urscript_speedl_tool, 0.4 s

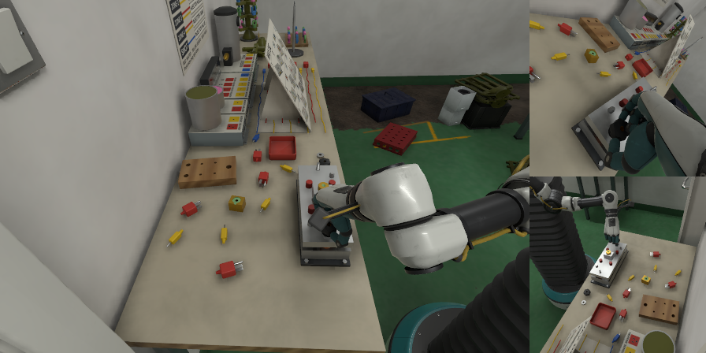R 110 465 351, 0 100 -1, -35 1 94, 18, tips 17 24 106, 17 70 108, 7 43 74, -10 40 66, -21 39 60. Base. Camera 550, -3 67 74, 100 4 0

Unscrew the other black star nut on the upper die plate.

speedl(in_tool([-0.002, 0.000, -0.002, 0.01, -0.01, -0.08]), a=5)
rq_move(251)
set_thumb([-0.001, 0.003, -0.002])
set_index([0.002, -0.017, -0.005])
set_middle([0.000, 0.000, -0.006])
set_ring([0.000, 0.000, -0.007])
set_little([-0.001, 0.001, -0.006])
set_base([0.000, 0.000, 0.000])
